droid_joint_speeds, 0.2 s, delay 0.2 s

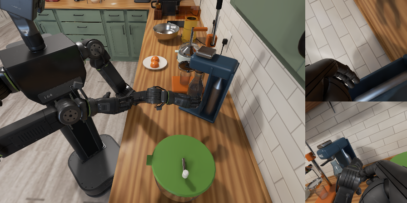R joints 92 28 -90 116 -103 19 -89, 392 151 303, -48 77 -41, 85 53 0, 81, tips 13 -10 103, 18 89 104, 3 90 105, -11 90 102, -24 88 86. L joints 19 14 5 110 -41 -70 -37, 537 456 185, 0 96 -29, -100 -1 -5, 47, tips 12 -9 104, 18 -69 106, 3 -69 105, -10 -69 103, -23 -70 92. Torso joints 811. Camera 840 -68 764, -52 46 -72, 67 75 -1

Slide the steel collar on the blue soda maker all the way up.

[0.00, 0.00, 0.00, 0.00, 0.00, 0.00, 0.00, 0.00, 0.000, 0.000, 0.000, 0.000, 0.000, 0.000, 0.000, 0.000, 0.000, 0.000, 0.000, 0.000, 0.000, 0.000, 0.000, 0.00, 0.00, -0.01, 0.00, -0.01, 0.00, 0.00, 0.42, 0.000, 0.000, 0.000, 0.000, 0.000, 0.000, 0.000, 0.000, 0.000, 0.000, 0.000, 0.000, 0.000, 0.000, 0.000, 0.000]
